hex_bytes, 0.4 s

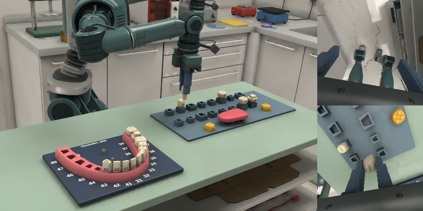R 105 439 1176, 0 100 0, 34 0 -94, 21. L 180 400 1740, 0 100 0, 7 0 -100, 110. Base. Camera 560, 2 39 92, 100 -5 0

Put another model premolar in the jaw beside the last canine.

499AAD80280E8029C8FFD800800800800800800000800800800
